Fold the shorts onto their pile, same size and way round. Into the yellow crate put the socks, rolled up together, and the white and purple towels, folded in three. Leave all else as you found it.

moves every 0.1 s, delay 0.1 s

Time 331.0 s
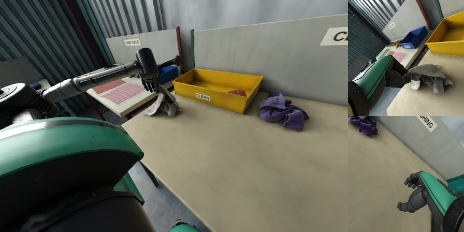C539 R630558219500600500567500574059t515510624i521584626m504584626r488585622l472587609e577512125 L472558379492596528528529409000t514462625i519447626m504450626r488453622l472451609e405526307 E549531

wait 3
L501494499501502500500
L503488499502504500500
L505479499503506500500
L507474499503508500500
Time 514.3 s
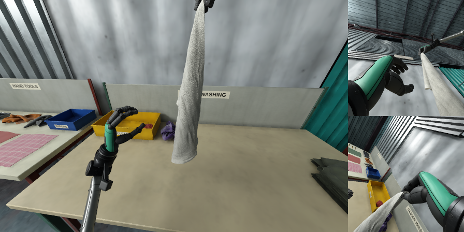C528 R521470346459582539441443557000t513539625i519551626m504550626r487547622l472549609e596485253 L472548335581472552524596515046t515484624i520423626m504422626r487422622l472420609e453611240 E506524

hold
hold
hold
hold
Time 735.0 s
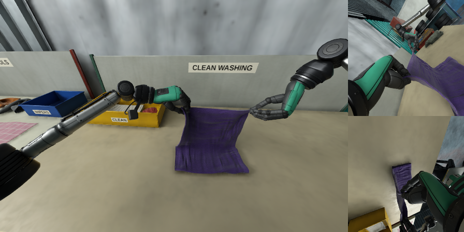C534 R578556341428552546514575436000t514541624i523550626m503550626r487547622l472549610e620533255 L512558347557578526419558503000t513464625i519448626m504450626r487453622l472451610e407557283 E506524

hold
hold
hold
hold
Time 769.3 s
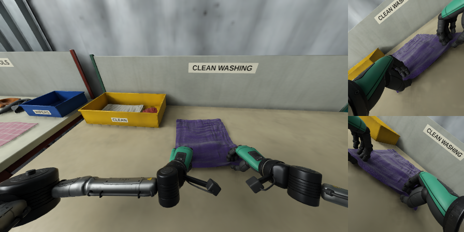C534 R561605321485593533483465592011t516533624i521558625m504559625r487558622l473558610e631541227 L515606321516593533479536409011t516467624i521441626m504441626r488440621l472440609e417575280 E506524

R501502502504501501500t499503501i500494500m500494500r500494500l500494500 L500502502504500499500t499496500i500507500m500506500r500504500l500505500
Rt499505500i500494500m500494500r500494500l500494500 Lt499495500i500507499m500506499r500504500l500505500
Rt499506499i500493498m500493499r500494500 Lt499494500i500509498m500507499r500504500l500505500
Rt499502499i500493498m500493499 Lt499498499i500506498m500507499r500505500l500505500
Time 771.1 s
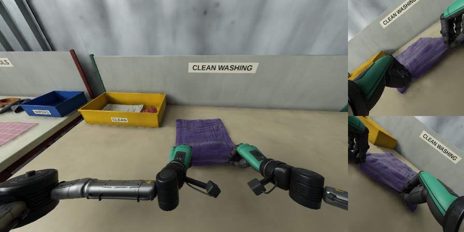C534 R561602323484591539482459589000t517537625i523552626m504550626r487548622l472548610e631541226 L515603322517590539481542411000t516461625i521448626m504450626r487453622l472451609e417575279 E506524

R500489502501499500500i497485494 L500489503501499500500e502494505
R500490502501499500500 L500490502501499500500
R500491502501499500500 L500491501501499500500
R500493502r500499500 L499493501
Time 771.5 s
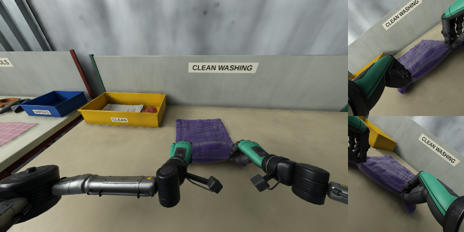C534 R562598324483590540481457588000t517537625i521552626m504550626r487548622l472548610e631540225 L515599324516590541482543412000t516461625i521448626m504450626r487453622l472451609e417573281 E506524

R500495501 L499495501500499500500
L500497501
R500499500
hold
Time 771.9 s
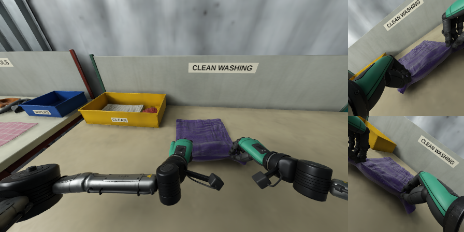C534 R562596324483590540481457588000t517537625i521552626m504550626r487547622l472548610e631540224 L515597324516590541484544412000t516461625i521448626m504450626r487453622l472451609e418573281 E506524

hold
R500496502501499500500 L500496502501500500500
R500492503 L500492503
R501487506502500501500 L499487506502500500500
R500483507 L499483507
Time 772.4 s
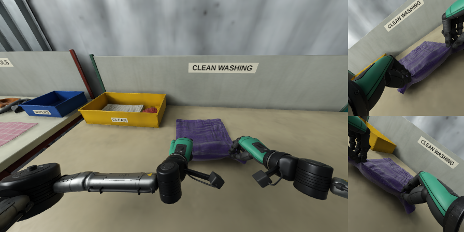C534 R562594325483590541480456588000t517537625i521552626m504550626r487547622l472548610e631540224 L515595325516589542484544412000t516461625i521448626m504450626r487453622l472451609e418572282 E506524

R500479509502501501500 L500480509502501499500
R500478510502501500500 L500478510502501499500e499489506
R500477510503500500500 L499477510503500499500
R500477510503500500500 L499476511503500500500
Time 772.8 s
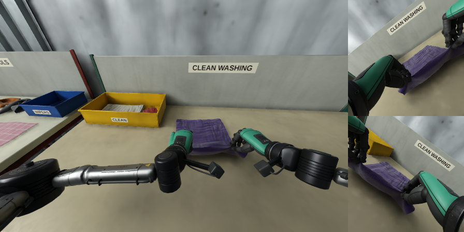C534 R562587329482588543482454587000t517537625i521552626m504550626r487547622l472548610e631539225 L515587328517588544483547413000t516461625i521448626m504450626r487453622l472451609e418570284 E506524

R500477510503500501500 L500477510503501500500
R500476510503501501500e500493505 L500477510
R500477510 L500476510502500499500
R500476510502501500500 L500476511503500499500
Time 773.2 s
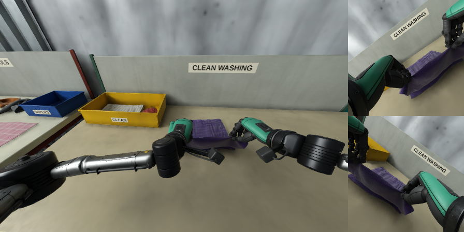C534 R561577333481586547482450585000t517537625i521552626m504550626r487547622l472548610e631537227 L515578333518586547483550415000t516461625i521448626m504450626r487453622l472451609e418566286 E506524

R500477510503500500500 L500476511e500488505
R500477510503500500500 L500477510503501500500e500487505
R500477510503500500500 L500477510503500500500
R500477510503501501500 L499478511503500499500
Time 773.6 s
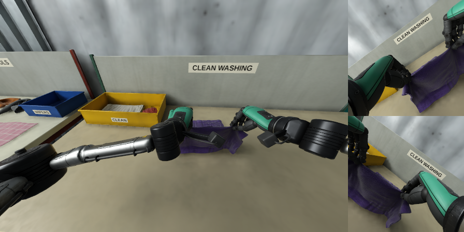C534 R561568337482585550483447583000t517537625i521552626m504550626r487547622l472548610e631535229 L515568338519584550483553417000t516461625i521448626m504450626r487453622l472451609e419561288 E506524

R500476511 L500476511
R500477511502501501500 L500477511503501499500
R501476511503501500500 L500477511
R500476511503501500500 L500477511503500500500
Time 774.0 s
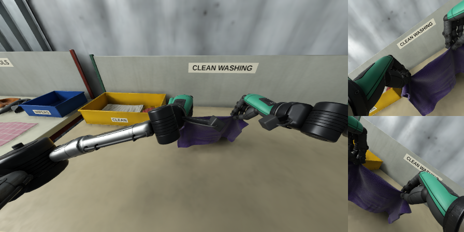C534 R562558342481583553484444582000t517537625i521552626m504550626r487547622l472548610e630533232 L515559342520583553483556419000t516461625i521448626m504450626r487453622l472451609e420558290 E506524

R500477511503501500500 L500476511503500500500e503488505
R500477511 L500476511503500499500e502487505
R501477510503501500500 L500477510502500499500
R500476510 L500477510502500499500
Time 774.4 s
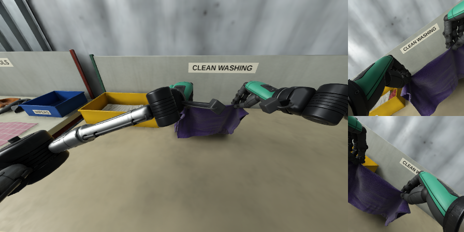C534 R562549346482581556485442580000t517537625i521552626m504550626r487547622l472548610e629531235 L515549347520580556483559421000t516461625i521448626m504450626r487453622l472451609e421554292 E506524

R500476509503501501500 L500476510503501500500
R499476508503500501500 L499476510503501500500
R499477508503501501500 L499477509503500499500
R498476507503501500500e497490507 L499477509503500499500
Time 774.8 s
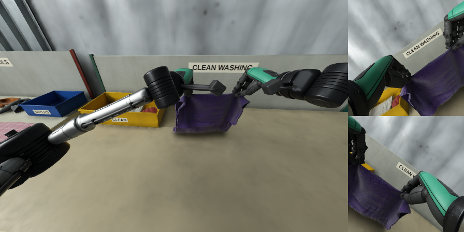C535 R562539350482579559487439578000t517538625i521553626m504550626r487547622l472548610e628528238 L515540351521578558483562423000t516461625i521448626m504450626r487453622l472451609e422550293 E506524

R498476507502502500500 L498476509503501499500
R498476506502502500500 L497475509
R496477506502502500500 L496476508502502499500
R495475507503502500500 L495475509
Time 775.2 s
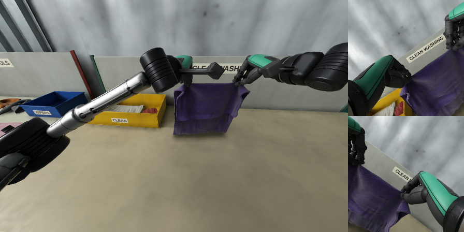C534 R561530354483577562488436576000t517538625i521553626m504550626r487547622l472548610e627525242 L514531356522576561483564425000t516461625i521448626m504450626r487453622l472451609e423547294 E506524

R494474506503502500500 L493475509502501500500
R493475505502502501500 L493475508503501500500e497487501
R492476504502502501500e493488509 L492476507503502499500
R491477504502502500500 L491478507502502499500
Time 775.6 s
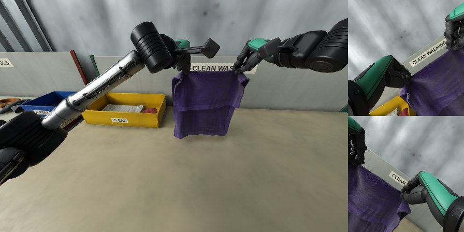C534 R559520356484575565491434574000t517538625i521553626m504550626r487547622l472548610e624522246 L512520359524574562482567428000t516461625i521448626m504450626r487453622l472451609e423542294 E506524

R490478502502502500500 L491478506
R490480501501502500500 L490479505501501500500
R488480501501502500500 L488480505501502500500
R486480501501503500500 L486481506501502500500
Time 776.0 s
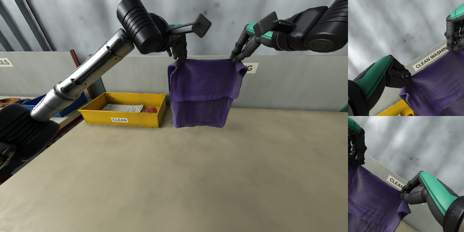C534 R555511357485573566493432573000t517538625i521553626m504550626r487547622l472548610e621517249 L509511362526573563481568429000t516461625i521448626m504450626r487453622l472451609e421538294 E506524

R482482501 L483482505501502500500
R481482501500502500500 L482482505500502500500
R480483501500502500500 L480483505500502500500
R479484500500502500500 L479483504500502500500
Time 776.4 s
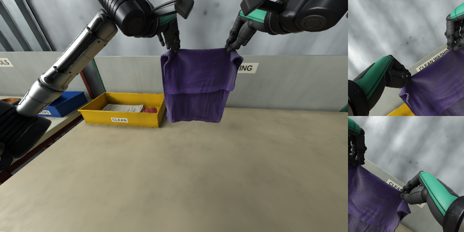C534 R548503358487573567495432573000t517538625i521553626m504550626r487547622l472548610e617513254 L502504364528573563479569430000t516461625i521448626m504450626r487453622l472451609e418536293 E506524

R479485501501502499500e484484511 L479485503500502500500
R479487500501502500500 L480487503500502500500
R483490500 L484491502
R488493500500501500500 L488493502500501500500m501507497
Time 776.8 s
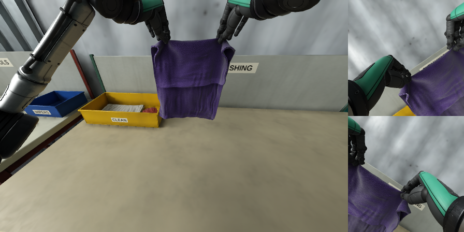C534 R540497358489573568497432573000t517538625i521553626m504550626r487547622l472548610e611507259 L494498365529573562477568431000t516461625i521448626m504450626r487453622l472451609e414534291 E506524

R495496500 L495496500
Li498516494
Lm500507496
hold
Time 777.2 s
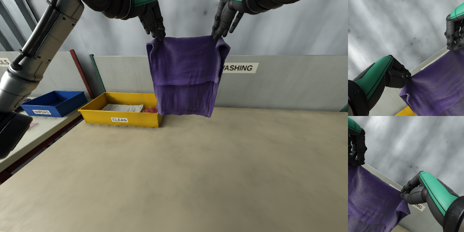C534 R537496358490573568498432573000t517538625i521553626m504550626r487547622l472548610e608505261 L491496366530573562476568431000t516461625i521448626m504450626r487453622l472451609e413533290 E506524

hold
hold
hold
hold
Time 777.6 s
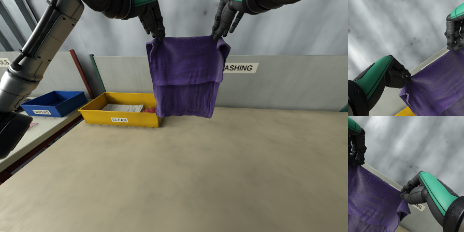C534 R537496358490573568498432573000t517538625i521553626m504550626r487547622l472548610e608506261 L491496366530573562476568431000t516461625i521448626m503451626r487453622l472451609e413533290 E506524

hold
hold
hold
hold
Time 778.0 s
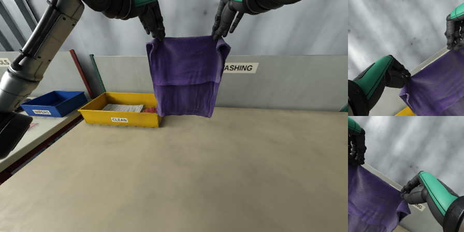C534 R537496358490573568498432573000t517538625i521553626m504550626r487547622l472548610e608506261 L491496366530573562476568431000t516461625i521448626m503451626r487453622l472451609e413534290 E506524

B501505500
B501514501
B502525502
B503534504
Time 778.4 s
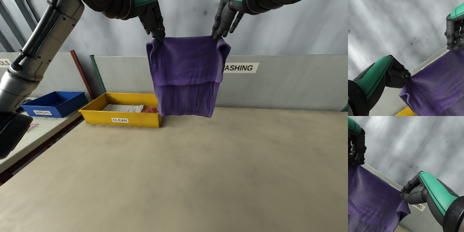C534 R537496358490573568498432573000t517538625i521553626m504550626r487547622l472548610e607506261 L491496366530573562476568431000t516461625i521448626m503451626r487453622l472451609e412534290 E506524

B505544505
L496500501 B506552506
B506558506
B506563506
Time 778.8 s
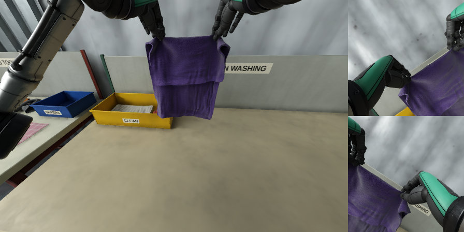C534 R537496358490573568498432573000t517538625i521553626m504550626r487547622l472548610e608506261 L491496366530573562476568431000t516461625i521448626m503451626r487453622l472451609e412534290 E506524

Lt502477491 B506567507
B507570507
R498499500 B507570507
B507569507
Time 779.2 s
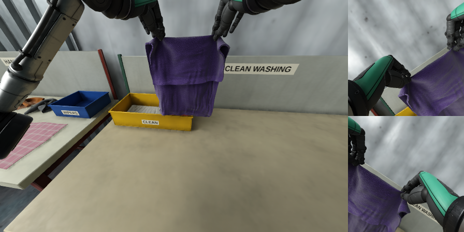C534 R537496358490573568498432573000t517538625i521553626m504550626r487547622l472548610e608506261 L491496366530573562476568431000t516461625i521448626m503451626r487453622l472451609e413534290 E506524

B506566507
B506562507
B506556506
B505550505
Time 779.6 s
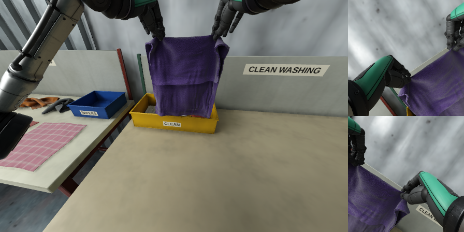C535 R537496359490573568498432573000t517538625i521553626m504550626r487547622l472548610e609505261 L491496366530573562476568431000t516461625i521448626m503451626r487453622l472451609e413533290 E506524

B504541504
B503532503
B502522502
B501512501
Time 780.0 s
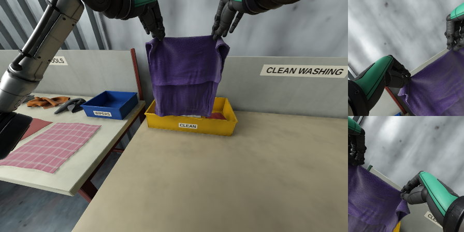C535 R537496359490573568498432573000t517538625i521553626m504550626r487547622l472548610e609505261 L491496366530573562476568431000t516461625i521448626m503451626r487453622l472451609e414533290 E506524

hold
hold
hold
hold
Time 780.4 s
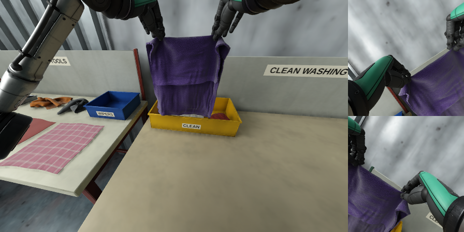C534 R537496359490573568498432573000t517538625i521553626m504550626r487547622l472548610e608506261 L491496366530573562476568431000t516461625i521448626m503451626r487453622l472451609e413534290 E506524

hold
hold
hold
hold
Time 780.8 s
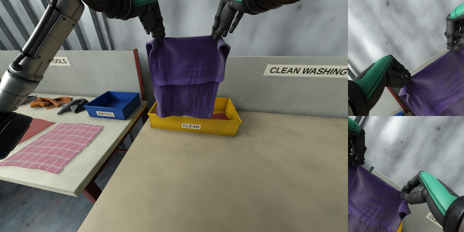C534 R537496359490573568498432573000t517538625i521553626m504550626r487547622l472548610e608506261 L491496366530573562476568431000t516461625i521448626m503451626r487453622l472451609e413533290 E506524

hold
hold
hold
hold
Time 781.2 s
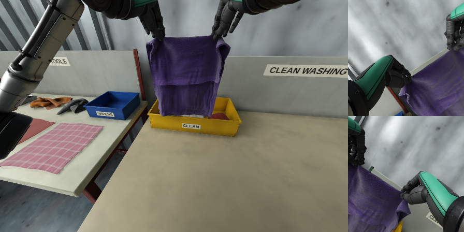C534 R537496359490573568498432573000t517538625i521553626m504550626r487547622l472548610e608506261 L491496366530573562476568431000t516461625i521448626m503451626r487453622l472451609e413534290 E506524

hold
hold
hold
hold
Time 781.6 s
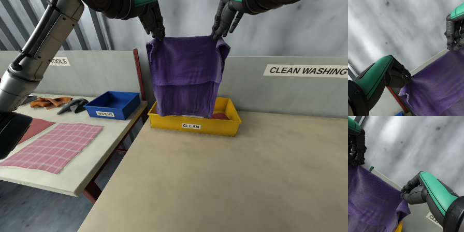C534 R537496359490573568498432573000t517538625i521553626m504550626r487547622l472548610e608506261 L491496366530573562476568431000t516461625i521448626m503451626r487453622l472451609e413534290 E506524

hold
hold
hold
hold
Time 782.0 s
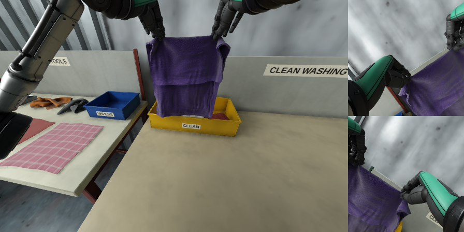C534 R537496359490573568498432573000t517538625i521553626m504550626r487547622l472548610e608506261 L491496366530573562476568431000t516461625i521448626m503451626r487453622l472451609e413533290 E506524

hold
hold
hold
hold
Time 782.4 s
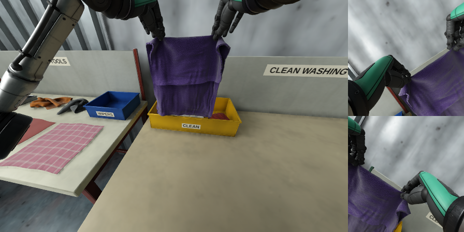C534 R537496359490573568498432573000t517538625i521553626m504550626r487547622l472548610e608506261 L491496366530573562476568431000t516461625i521448626m503451626r487453622l472451609e413533290 E506524

hold
hold
hold
hold
